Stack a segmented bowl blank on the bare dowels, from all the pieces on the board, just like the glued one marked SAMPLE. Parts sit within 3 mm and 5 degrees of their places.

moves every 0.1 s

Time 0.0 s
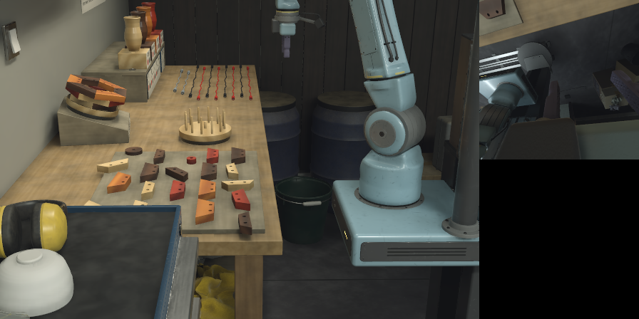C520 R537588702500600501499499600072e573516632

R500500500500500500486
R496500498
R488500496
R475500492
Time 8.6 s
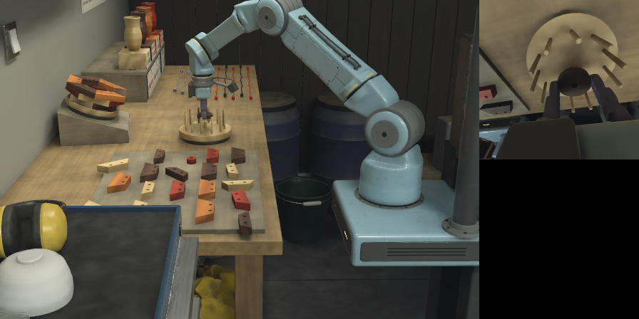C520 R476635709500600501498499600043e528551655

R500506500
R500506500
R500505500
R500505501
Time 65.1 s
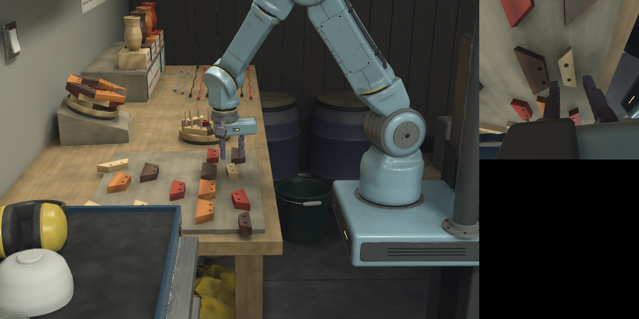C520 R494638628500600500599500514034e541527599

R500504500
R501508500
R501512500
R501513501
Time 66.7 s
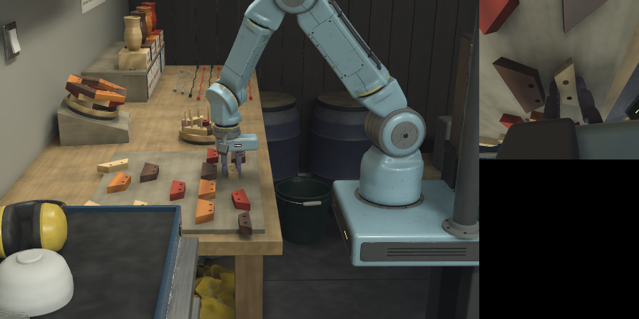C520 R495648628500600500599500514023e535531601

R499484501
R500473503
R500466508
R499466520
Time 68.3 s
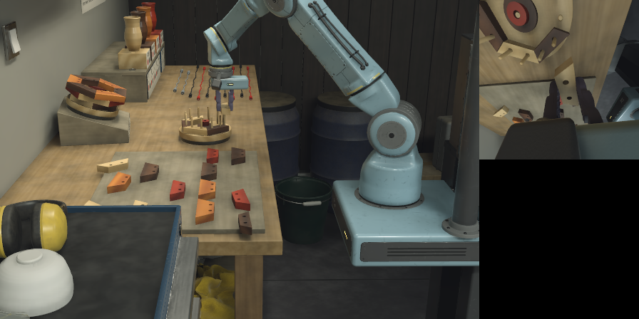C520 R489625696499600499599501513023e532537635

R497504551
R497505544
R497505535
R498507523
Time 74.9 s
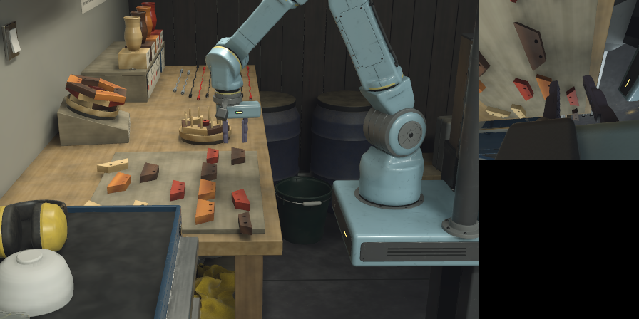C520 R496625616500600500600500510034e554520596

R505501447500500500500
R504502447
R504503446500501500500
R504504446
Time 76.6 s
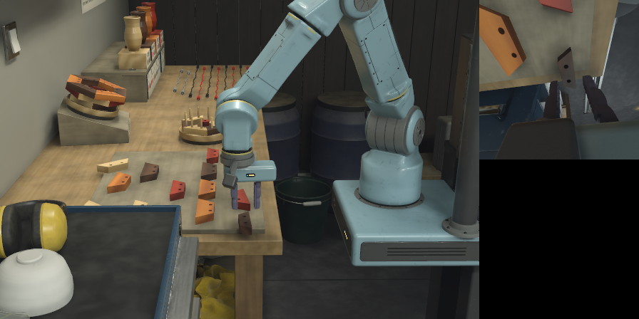C520 R502639552500600500600500507034e558529563

R500504500
R500508500
R501512500
R501513499
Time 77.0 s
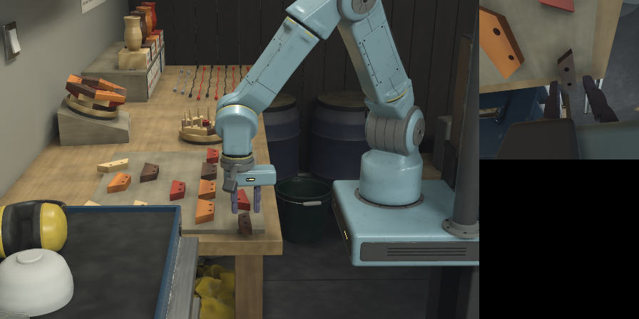C520 R502642552500600500600500508034e556530562

R500514499
R500513500
R501510501
R502507501500500500466
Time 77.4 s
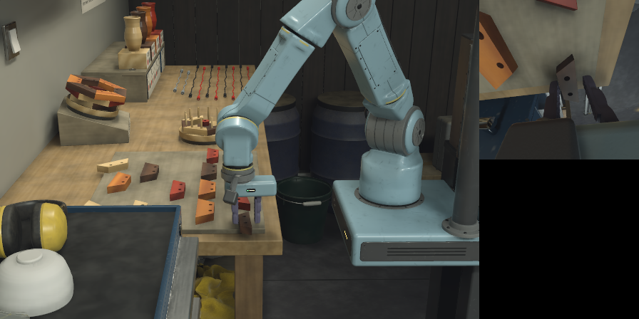C520 R502647552500600500600500507034e554533560

R501505500
hold
R500501500
hold
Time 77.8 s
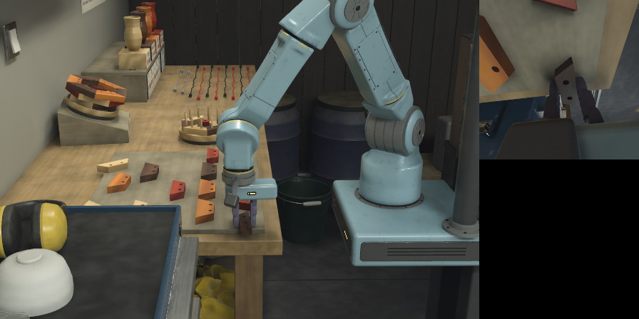C520 R503649552500600500600500507024e553533560

hold
hold
hold
R500493500
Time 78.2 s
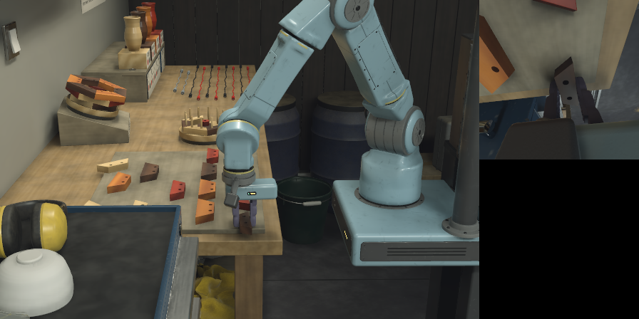C520 R503648552500600500600500507023e553533560

R500484501
R500474505
R498467512500499500500
R496469527500497500500
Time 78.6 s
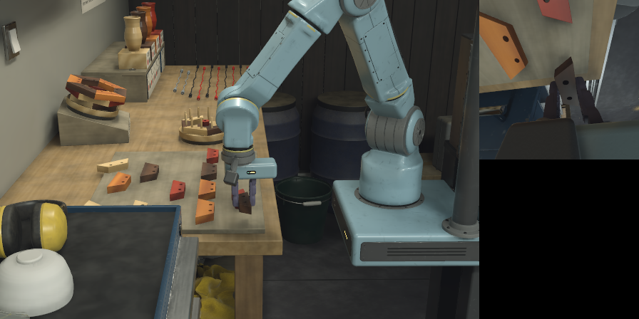C520 R502636556499600500600501509023e558528565

R495474540500495499500
R494481548500493499500
R494486551500491500500
R494490552500490500500
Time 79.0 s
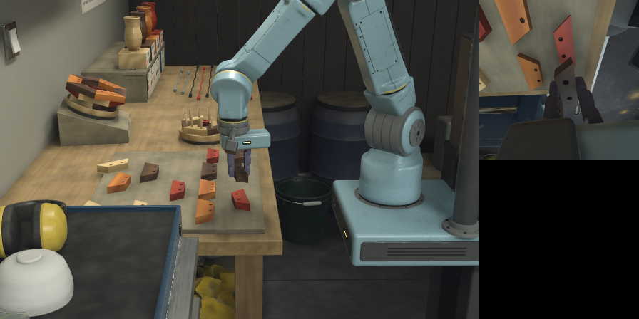C520 R499628577500600499598500521023e559522579

R493492553500489500500
R494494552500489500500
R494495552500490500500
R493496552500490500500
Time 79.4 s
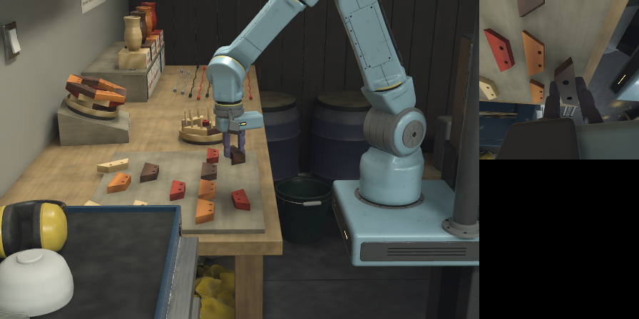C520 R497626600500600499593500536023e557520590

R493497553501489500500
R494497553501489500500
R494498553500489500500
R493499554500489500500
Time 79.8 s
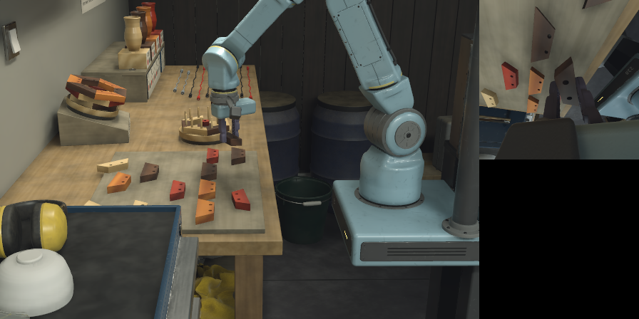C520 R494625623501600499586500552023e552520600

R493500553500489500500
R493499553500489500500
R493499552500489500500
R493500553501489500500
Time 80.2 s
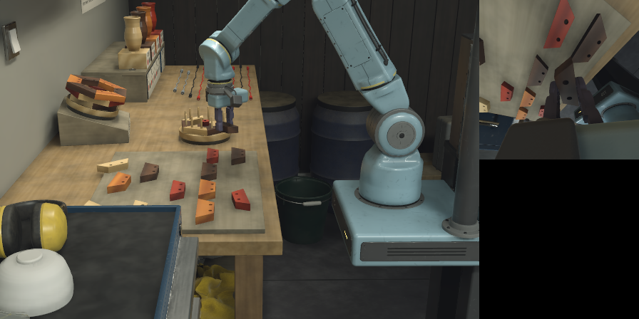C520 R491624647501600500576500565023e546523611

R494501554500489500500
R494501553500489500500
R493500553500490500500
R493500553500489500500
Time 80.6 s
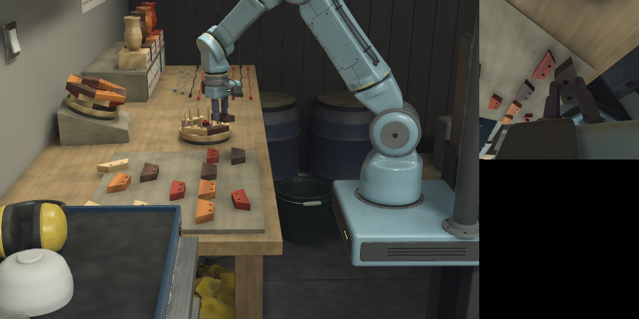C520 R488625670502600500564499577023e539529623

R494501553500489501500
R494501553500489501500
R493501553501490500500
R493502553501490500500
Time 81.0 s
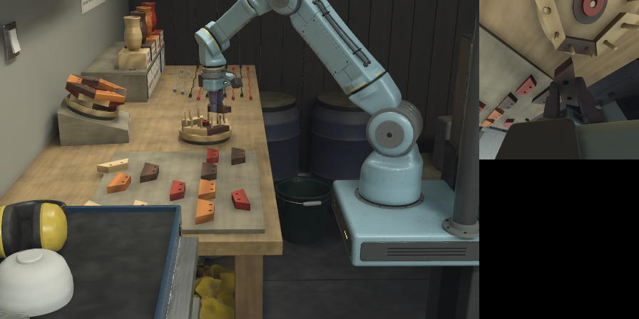C520 R485625691502600500552499586023e534536638

R493502554500490500500
R494503554500492501500
R494504551500494501500
R495504544500496500500
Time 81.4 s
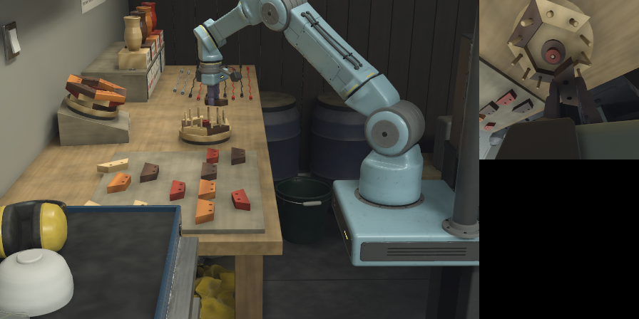C520 R482626714501600500541499591023e531548654

R495505536
R497505523
R498505514
R499503506
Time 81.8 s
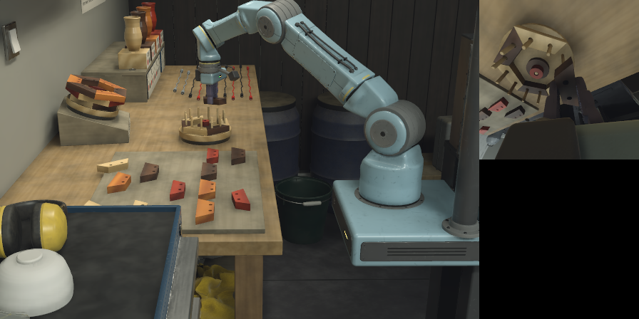C520 R481628725502600500539499592023e529557663

hold
hold
hold
hold
R500502500500500501500
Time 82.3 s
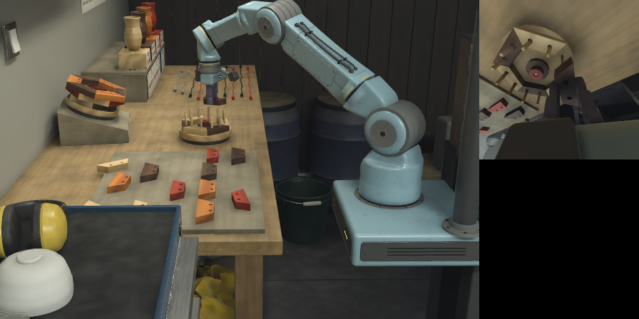C520 R481629726502600500539499592023e529558663

R499504500
R499506500
R499506500
R500506500
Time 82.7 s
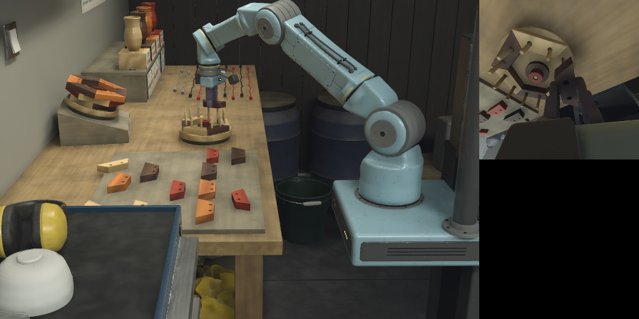C520 R480631726501600500539499592023e528558663

R500506500
R500506500e498502497
R500506500e498502497
R500506500e499502499
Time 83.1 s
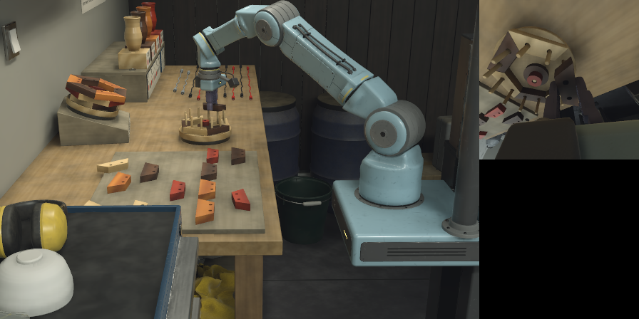C520 R480634726501600500539499592023e528559663

R500506500e499502500
R500506500
R500505500
R500505500
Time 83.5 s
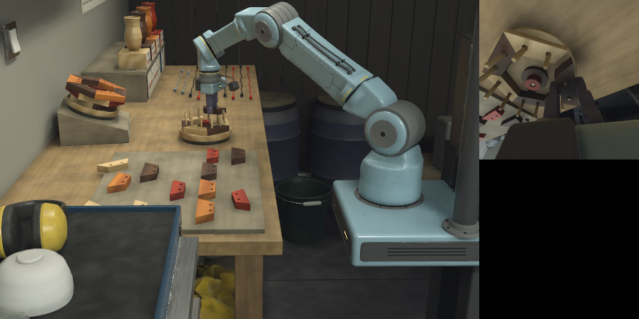C520 R480636726501600500539499592023e527560663

R500505500
R500506500
R500506500
R500506500
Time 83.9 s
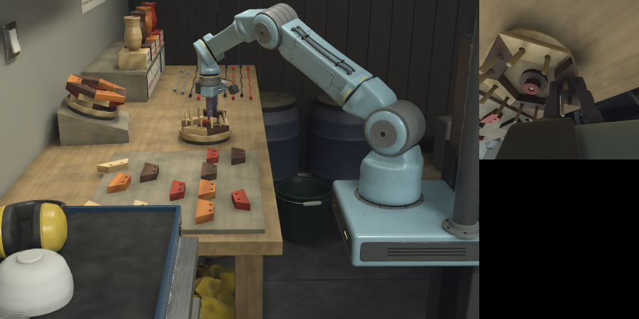C520 R480639726501600500539499592023e527561664

R500506500
R500506500
R500506500
R500506500
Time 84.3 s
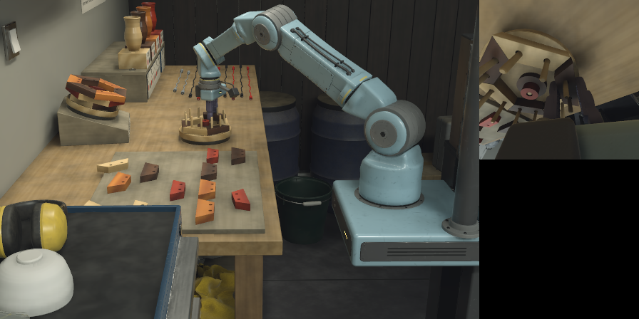C520 R480641726501600500539499592023e526562664

R500505500
R500505500
R500505500
R500505500
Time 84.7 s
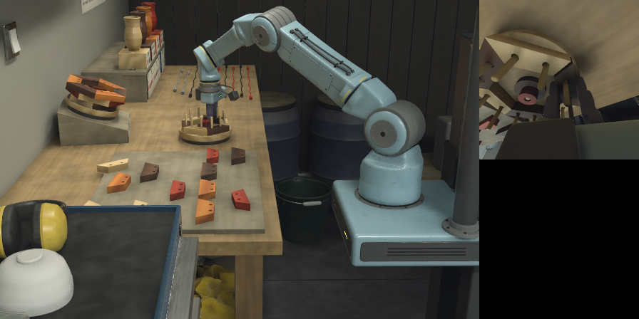C520 R480644726501600500539499592023e526563664

hold
hold
R500500500500500500510
R500500500500500500508
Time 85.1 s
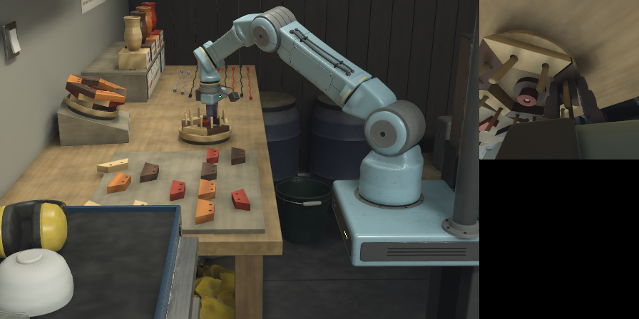C520 R480644726501600500539499592029e526563664

hold
hold
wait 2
R499492500
R499483499
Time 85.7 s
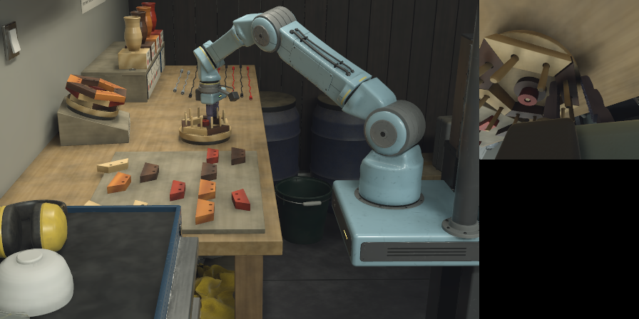C520 R480643726501600500539500592031e526563664

R500473499
R500467498500500500510
R500471494500501500500
R500478486500503500500
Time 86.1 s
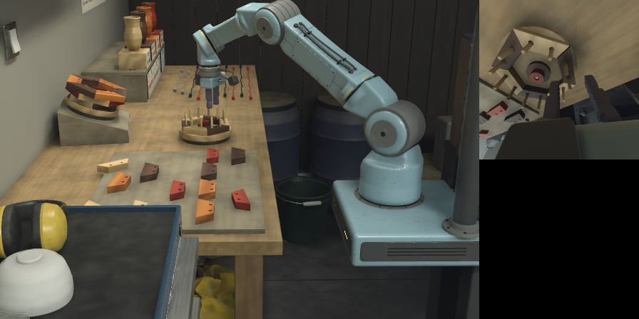C520 R480630724500600501540499592041e528557662

R499484470500511500500
R499489455500520500500
R499493446500526500500
R500497444500529500500
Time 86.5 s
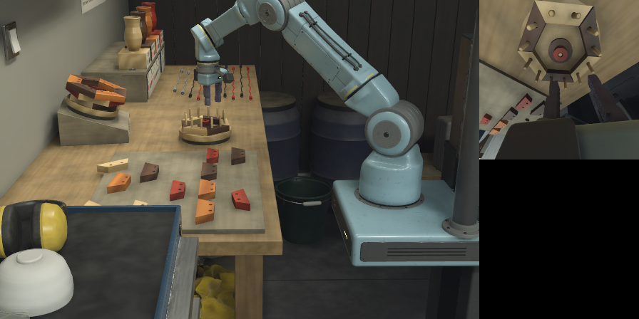C520 R480625707500600501562500578041e529546647

R500499442500530499500
R500500442499530499500
R500502443499530500500e499486455
R500506444500530500500
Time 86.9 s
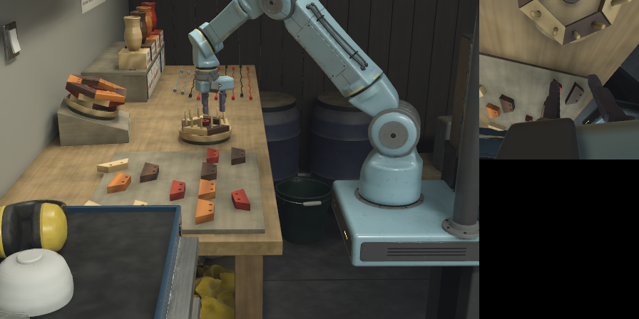C520 R480625682500600500590500543041e529537628

R499511446500529499500
R500516453500527499500
R500521464500519500500
R500523475500511500500
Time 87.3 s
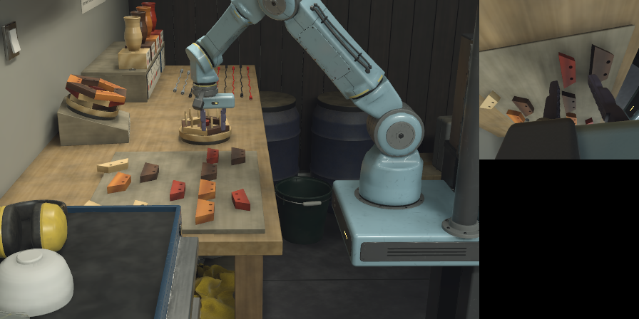C520 R480632661500600500600500506041e528536612

R500520488
R500514495500501500500
R500507499
hold
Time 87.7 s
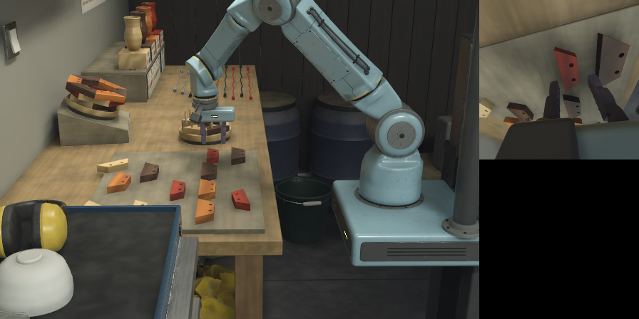C520 R480638658500600500600500501041e526538611

hold
hold
R500504500
R500508499
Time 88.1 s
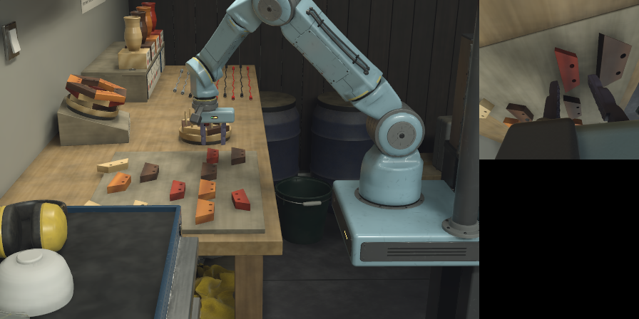C520 R480639658500600500600500501041e525538611

R501512499
R501513499
R500514500
R500513500
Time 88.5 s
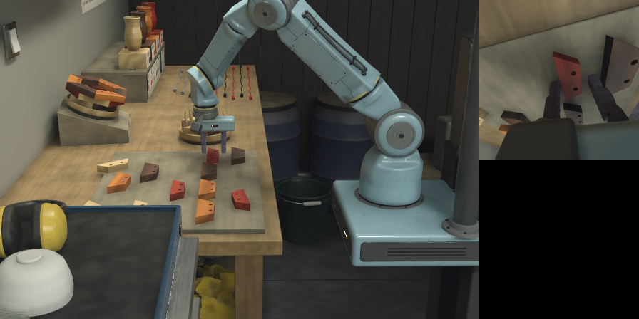C520 R480645658500600500600500501041e523541611

R501511500
R502508500500500500460
R502505500
hold
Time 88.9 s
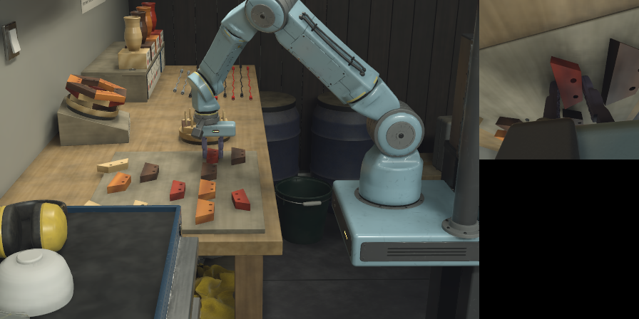C520 R481648658500600500600500501031e521542612

R500501500
hold
hold
R499493500
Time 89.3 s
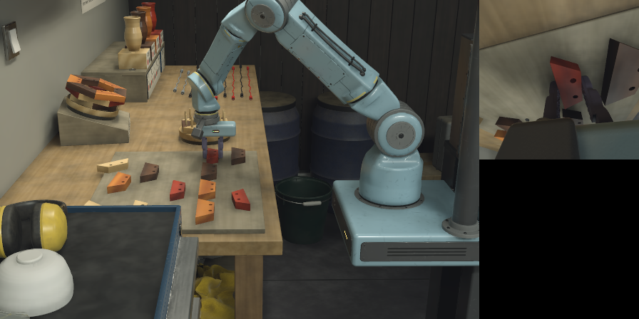C520 R481648657500600500600500501030e521542612

R499484501
R499470503500498500500
R498462506499495500500
R494462514500490500500
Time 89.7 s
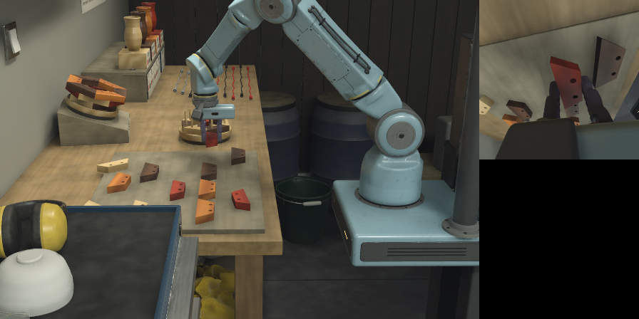C520 R480637659500600500600500505030e527537612

R489468524500486500500
R485476533500484499500
R482484540500482500500
R480492544500482500500
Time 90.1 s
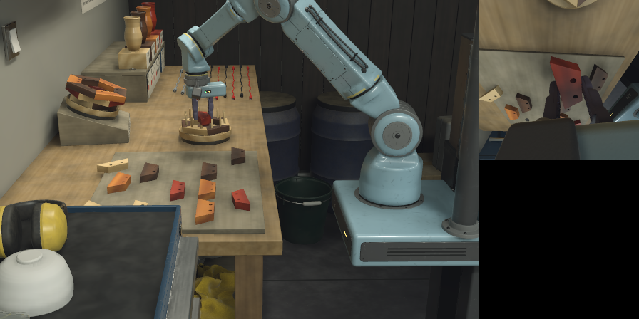C520 R474625672501600500596499529030e527538621

R480497547500481500500
R479501547500481500500
R480503545500483501500
R482505541500486501500
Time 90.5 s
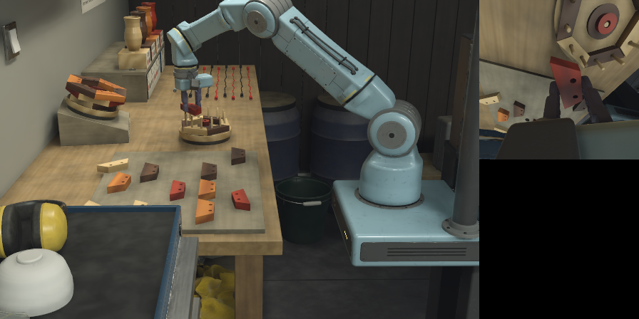C520 R465625692501600500584499554030e521549638

R485507534500490501500
R490508521
R494508511
R498505504
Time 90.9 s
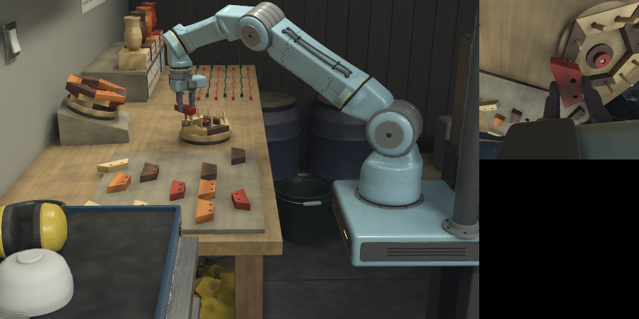C520 R460629703500600500579499561030e517559647

hold
hold
R500500500500499500500
hold
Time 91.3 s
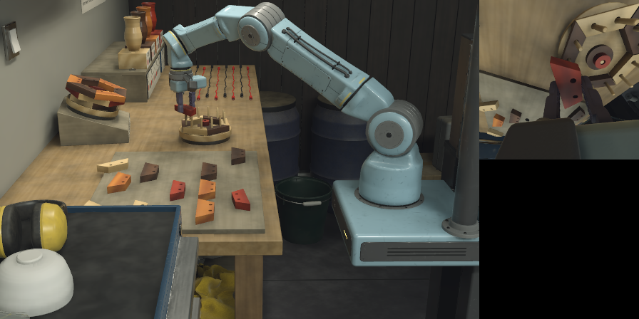C520 R460629703500600500579500562030e517559647

hold
hold
R500502499
R500504499
R500505500
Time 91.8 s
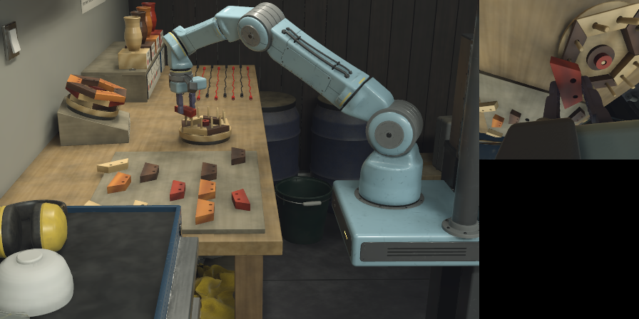C520 R461630703500600500579500562030e517559647

R500506500
R500506500
R500505500
R500505500
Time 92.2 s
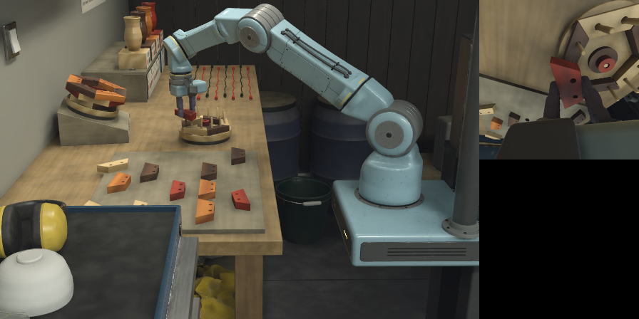C520 R461632703500600500579500562030e517560647

R500505500
R500506500
R500506500
R500506500
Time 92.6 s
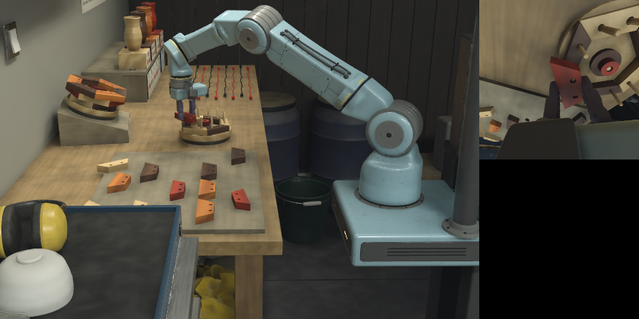C520 R460635703500600500579500562030e516561647

R500505500
R500505500
R500506500
R500506500
